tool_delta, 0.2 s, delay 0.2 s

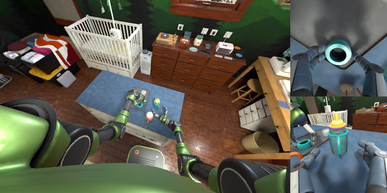R 139 884 422, -28 17 94, 96 0 28, 97, tips 0 -57 146, 12 56 147, -12 56 147. L -57 918 486, -8 100 -2, 96 9 28, 60, tips 0 39 146, 12 -38 147, -12 -39 147. Base. Camera 944, 0 84 54, 100 0 0

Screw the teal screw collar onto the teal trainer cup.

R500500500500500500501t500500500i500501500m500501500 L500500496500500500481t500475494i500519497m500521497
